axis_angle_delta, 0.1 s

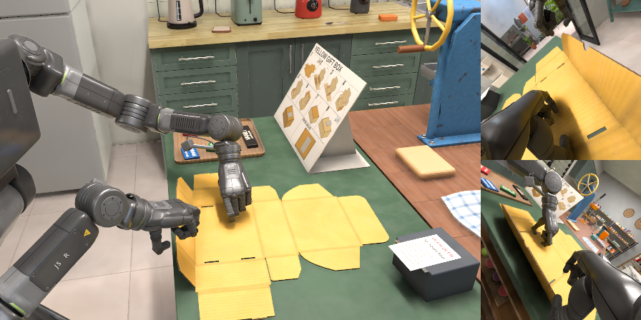R 430 -77 82, 19 14 -97, 73 64 24, 28, tips 16 17 106, 16 77 108, 6 44 74, -10 40 66, -22 39 60. L 512 127 -1, 1 -1 -100, -22 97 -1, 27, tips 16 -17 106, 16 -76 107, 6 -44 74, -10 -40 66, -21 -39 59. Base. Camera 620 -810 688, -7 87 -49, 100 6 -3

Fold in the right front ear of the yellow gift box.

right position: 0.0 -2.5 -1.5; rotation: -0.12 0.22 0.97 7.2; gripper: 2.7; thumb: 0.0 0.0 0.0; index: 0.0 0.0 0.0; middle: 0.0 0.0 0.0; ring: 0.0 0.0 0.0; little: 0.0 0.0 0.0
left position: -0.3 0.2 -1.1; rotation: 0.60 0.70 -0.38 0.8; gripper: 3.0; thumb: -0.1 0.2 0.0; index: -0.1 -0.2 0.2; middle: 0.0 0.0 0.0; ring: 0.0 0.0 0.0; little: 0.0 0.0 0.0
base: 0.0 0.0 0.0
